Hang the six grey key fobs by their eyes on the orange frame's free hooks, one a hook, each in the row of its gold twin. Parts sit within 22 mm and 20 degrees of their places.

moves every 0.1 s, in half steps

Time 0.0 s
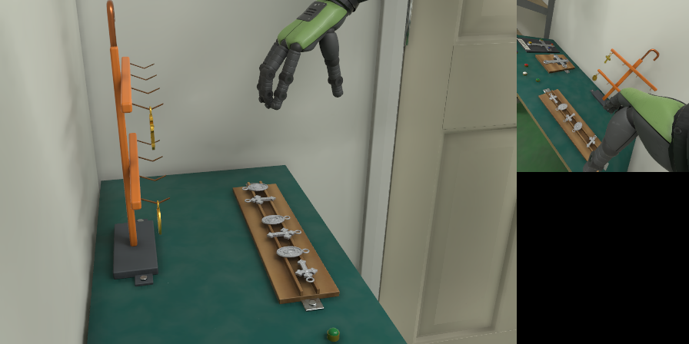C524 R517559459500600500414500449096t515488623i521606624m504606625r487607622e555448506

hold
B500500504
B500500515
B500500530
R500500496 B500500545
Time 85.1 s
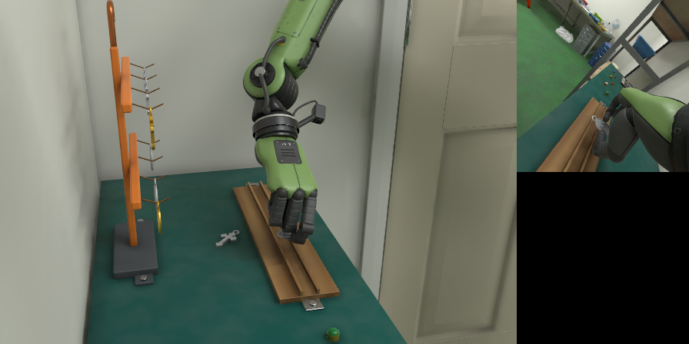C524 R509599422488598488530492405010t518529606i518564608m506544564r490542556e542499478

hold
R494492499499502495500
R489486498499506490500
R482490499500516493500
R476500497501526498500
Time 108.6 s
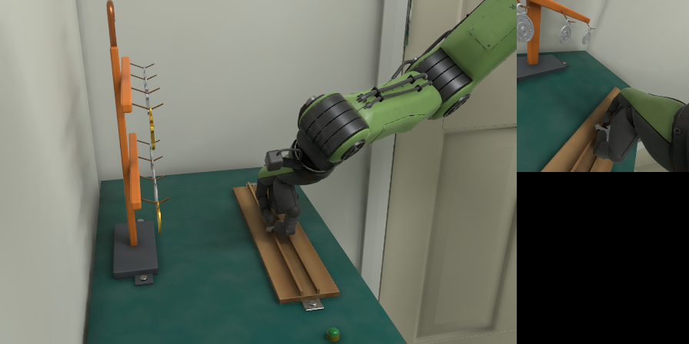C524 R505605440494600499458498591009t517529606i518564608m506543573r490540565e570558471

R501476498502500501500m500500502r500500501
R500470500502500501500m500500501r500500501
R500468500504500501500
R500474500
hold
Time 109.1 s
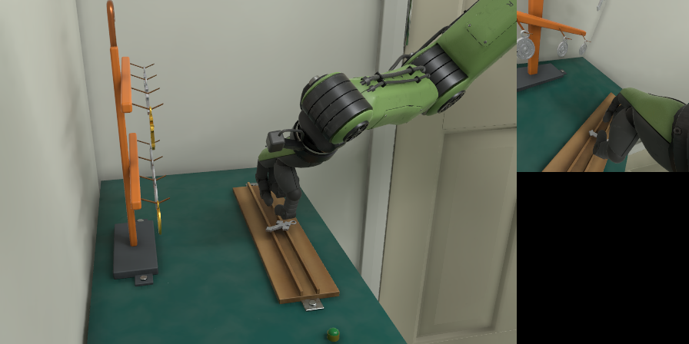C524 R505598440493600501458496591009t517529606i518564608m506543574r490540566e568556472

hold
hold
hold
hold
hold
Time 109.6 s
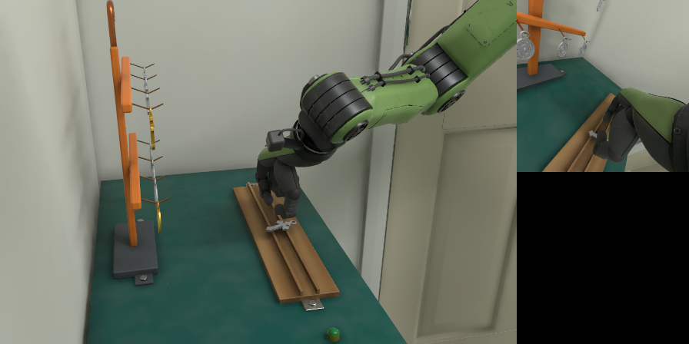C524 R505598440493600501458496591009t517529606i518564608m506543574r490540566e568556472

hold
hold
hold
hold
hold
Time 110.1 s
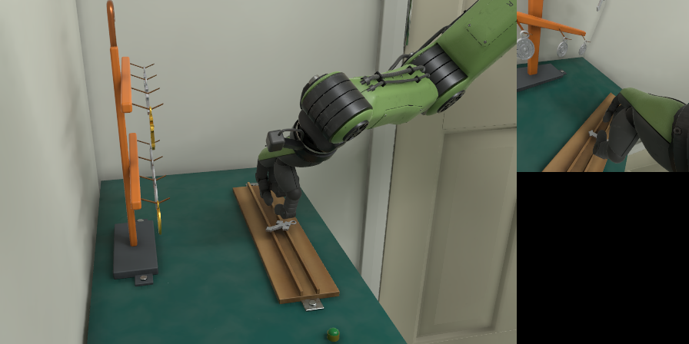C524 R505598440493600501458496591009t517529606i518564608m506543574r490540566e568556472

hold
Rt500500502i499502502
Rt501493510i498511511
Rt501479518i497526517
Rt499466516i498535513
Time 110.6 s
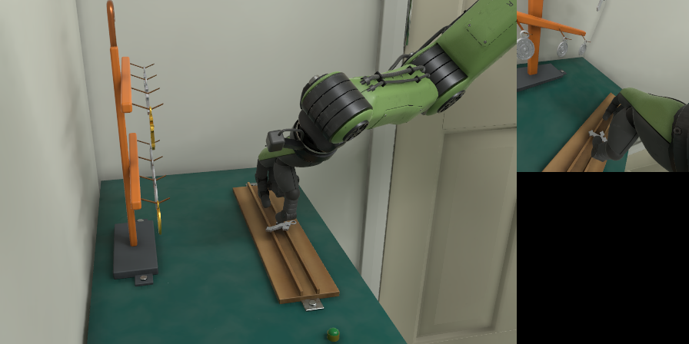C524 R505598440493600501458496591031t518517620i515582623m506543574r490540566e568556472

Rt500466507i500529504
Rt498479500
Rt498490498i501505499
hold
hold
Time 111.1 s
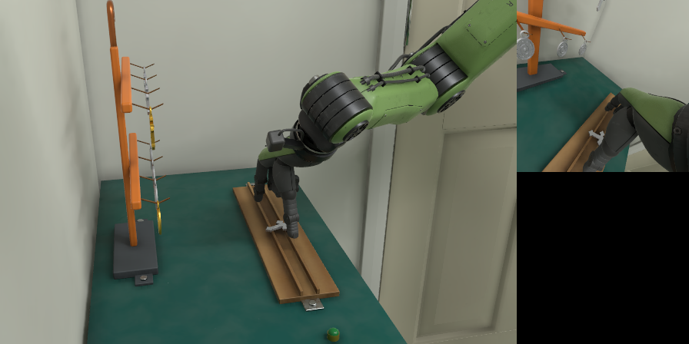C524 R505598440493600501458496591070t515488623i515605624m506543574r490540566e568556472

hold
R500480500501496504500t500502501i500493502
R498462499501492509500t500511501i500484501
R491460497500484513500t500511501i500484501
R482464492500474513500t500513501i500489500
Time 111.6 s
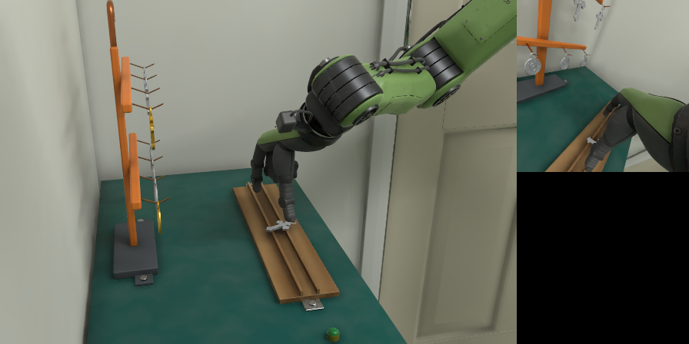C524 R503591439486599500450493586054t515497624i515589625m506543574r490540566e567555475

R472466488501468511500i500489500
R465468484503466510500i500488500
R463470483505464510500t500502498i500489500
R465468484504464512500t500507499i500495500
R465468486506464513500t500509500i500495500
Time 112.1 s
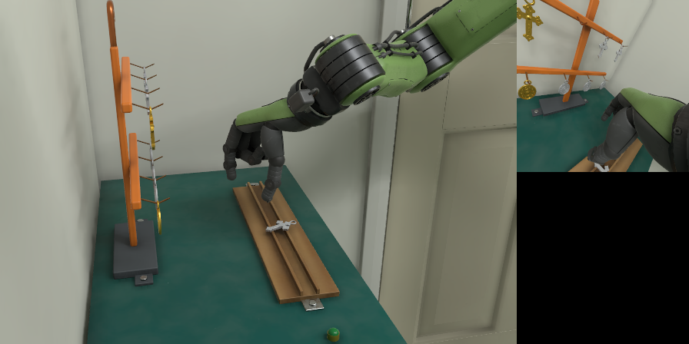C524 R493582435477597497426484565037t515508625i515576626m506543574r490540566e565550481

R467470486509464511500t500511500
R469472485509466511500t500511500
R469470485509466511500t499500500i500497500
R469470487511466512500t500504499i500493499m500500499r500500499
R470474490513466513500t500504500i499500500m500501500r500501500
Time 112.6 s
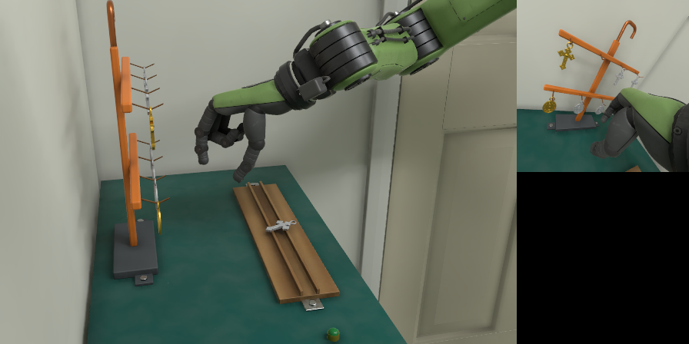C524 R485575432468595498413472540026t515516625i515571625m506543574r490540566e562544487

R474476491513468513500t500506499i500497499r500500499
R475478492513468513500t500503500i500503500m500500501r500500501
R477478492514468513500i500502500
R479480493517468512500
R480484495517468512500
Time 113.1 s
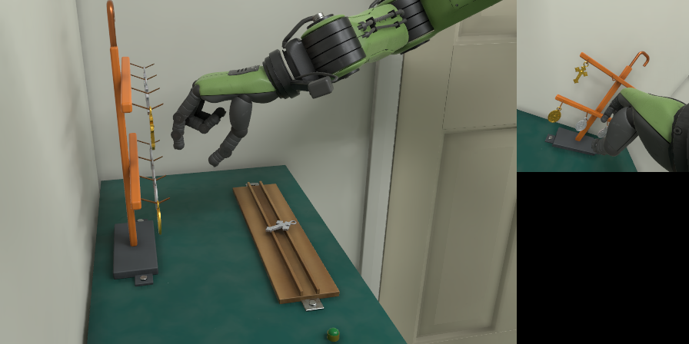C524 R478569430457590499410457504022t515521624i515572625m507543574r490540566e559537493

R482488496517468512500
R485490499518468510500
R489492501518470510500
R491494501520470509500
R493496502521470507500
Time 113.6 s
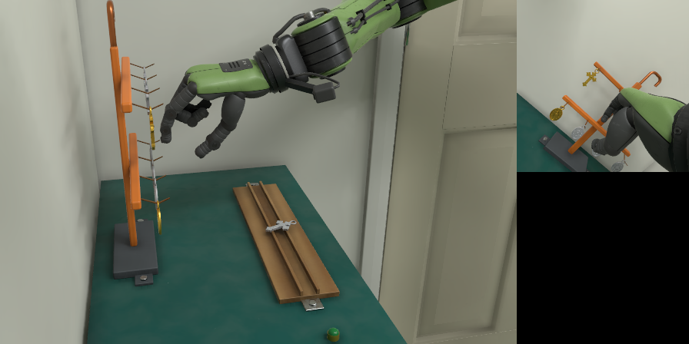C524 R474566430449586501418451470022t515521624i515572625m507543574r490540566e557527499

R494498504521470507500
R496500505521470505500
R498504506522470503500
R500506506524470504500
R502506507525472502500
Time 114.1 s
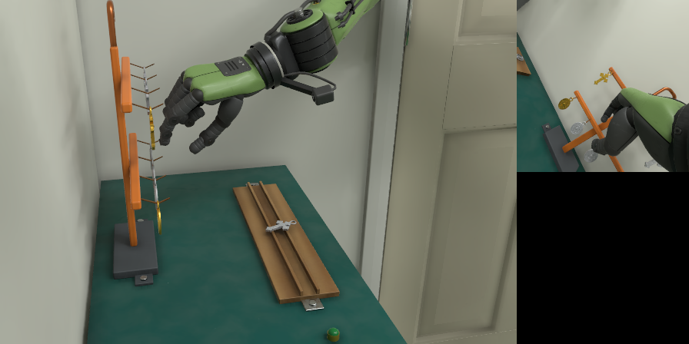C524 R473567431444583504433457439022t515521624i515572625m507543574r490540566e554514503

R505508504523472500500
R508510503522470497500
R510514501522470497500
R510518501521470495500
R509522503520470492500
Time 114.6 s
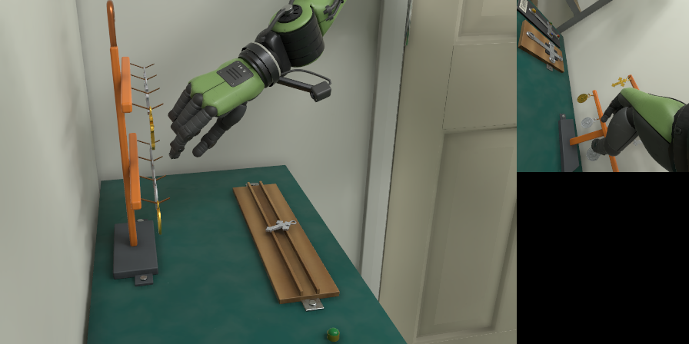C524 R475571432445583505453474416022t515521624i515572625m507543574r490540566e550499501

R510526508518468489500
R513530513517468487500
R516532516514470484500
R522534522510470482500
R526536528507470479500
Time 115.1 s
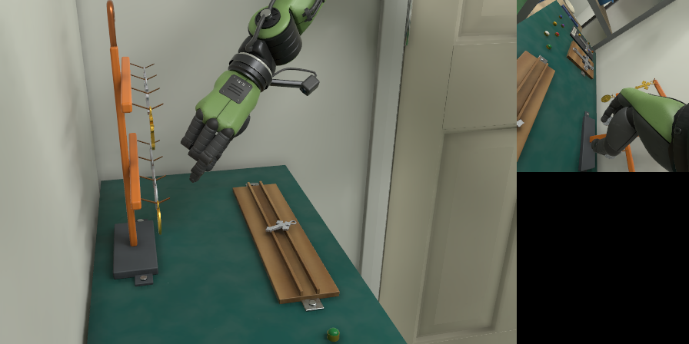C524 R479579436454589502475489404022t515521624i515572625m507543574r490540566e547492497

R533536534506470477500
R541536542504472476500
R549538549501472473500
R558538558499474472500
R564536565499476472500
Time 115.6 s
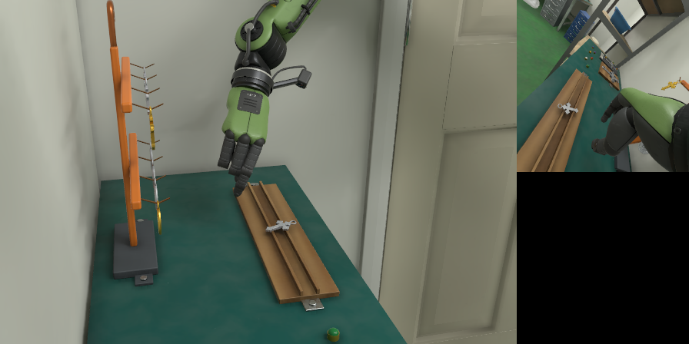C524 R493590449478597494502494400022t515521624i515572625m507543574r490540566e547494498

R564532565498478474500
R560526559500482477500
R549520547500488481500
R538514536498490487500
R521506520
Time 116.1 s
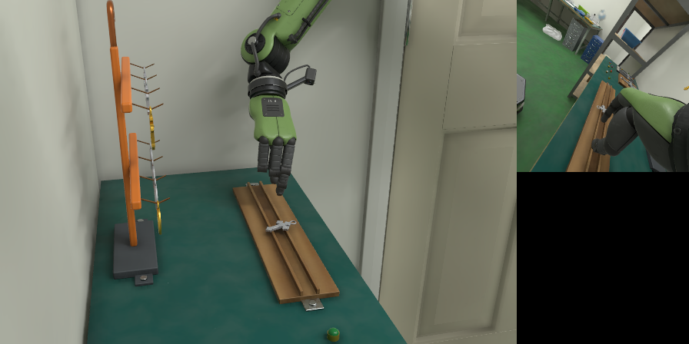C524 R507596463495599491514491401022t515521624i515572625m507543574r490540566e550498501

R506502506501498496500
hold
R501500498
hold
hold
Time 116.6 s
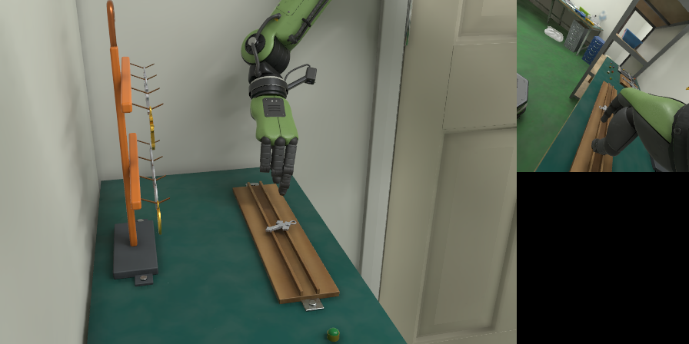C524 R508596463496600492514492401022t515521624i515572625m507543574r490540566e550498501

hold
hold
B500500509
B500500525
R499498497 B500500541
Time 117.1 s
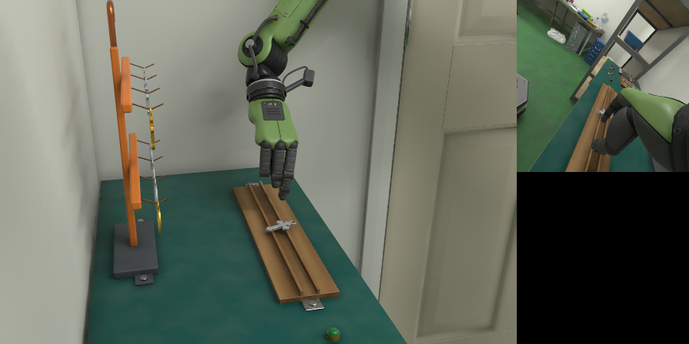C524 R507596456497600491519492402022t515521624i515572625m507543574r490540566e548498498

B500500545
R500500496 B500500537
B500500520
hold
R500500504
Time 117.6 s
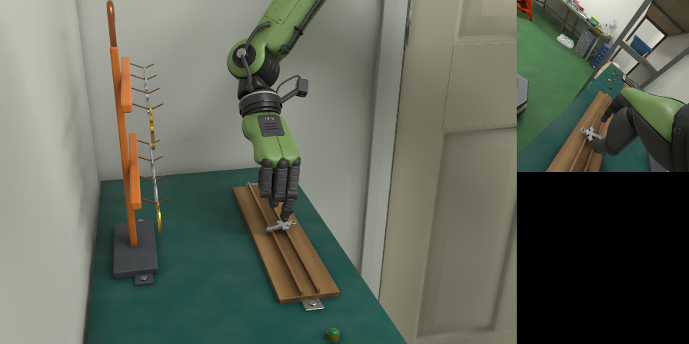C524 R506596441497600491527492404022t515521624i515572625m507543574r490540566e543497484

hold
R500500500
hold
hold
hold
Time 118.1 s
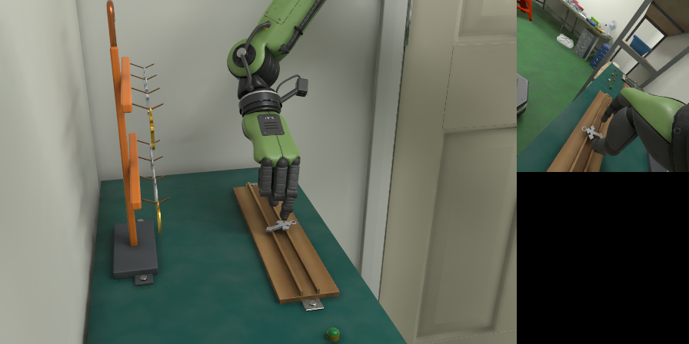C524 R506596441497600491527492404022t515521624i515572625m507543574r490540566e543498485

hold
hold
hold
R502510496502502505500
R501520494504504511500
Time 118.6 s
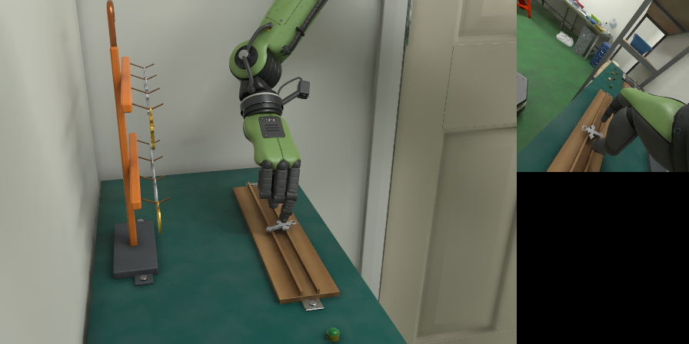C524 R506598441495600492526494404022t515521624i515572625m507543574r490540566e543498485

R503524495503504513500
R502522496503506513500
R502518496502506510500
R502514496503504508500
R501512498501502507500
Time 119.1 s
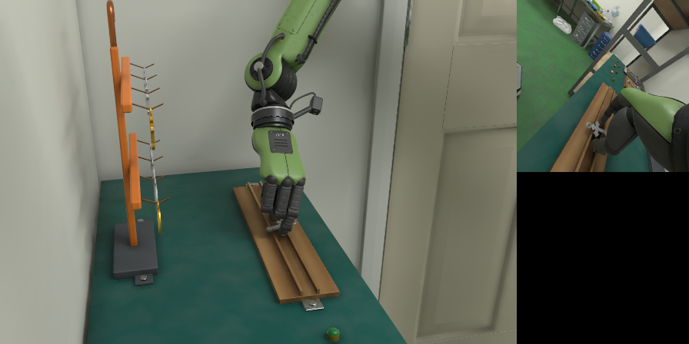C524 R506603440485599495523498403022t515521624i515572625m507543574r490540566e544499487

R503508499500502504500
R500504500501502503500
R500502500
hold
hold
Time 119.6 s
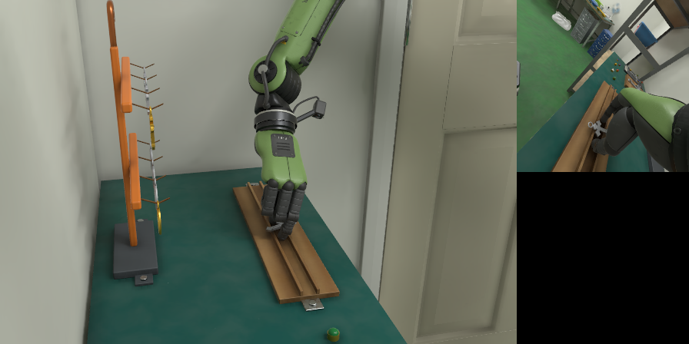C524 R506604440483598495522499402022t515521624i515572625m507543574r490540566e545500488

hold
hold
hold
hold
hold
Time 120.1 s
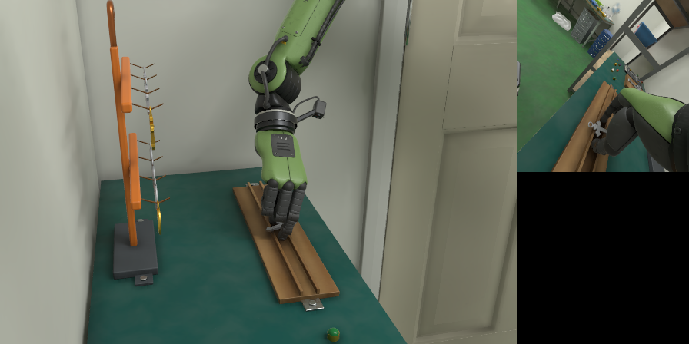C524 R506604440483598495522499402022t515521624i515572625m507543574r490540566e545500488

hold
hold
Rt499500500
Rt500502500i500499500
Rt500505500i500496500
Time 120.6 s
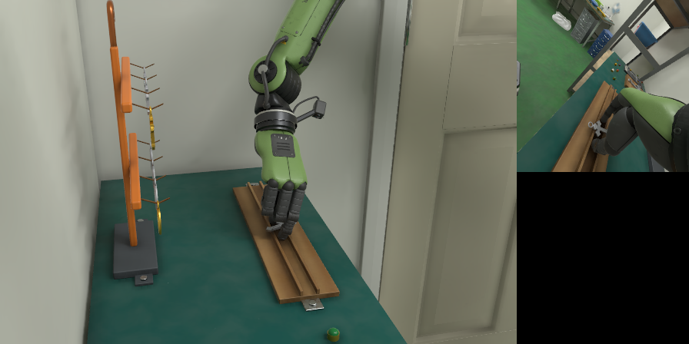C524 R506604440483598495522499402021t515522624i515572625m507543574r490540566e545500488

hold
Rt500504500i500496500
Rt500504500i500496500
Rt500504500i500496500
Rt500504500i500496500
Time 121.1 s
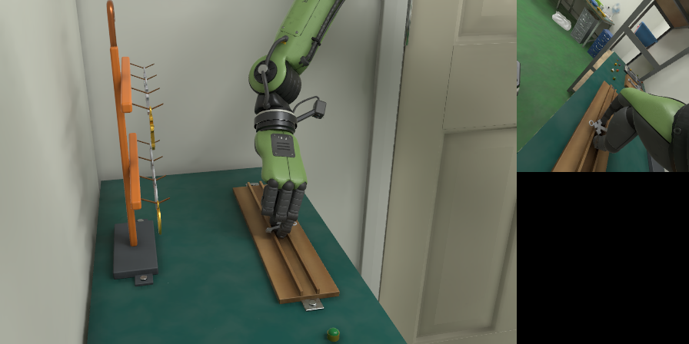C524 R506604440483598495522499402012t515527624i515566625m507543574r490540566e545500488

Rt500504500i500496500
Rt500504500i500496500
Rt500505500i500495500
Rt500505500i500495500
Rt500505500i500495500
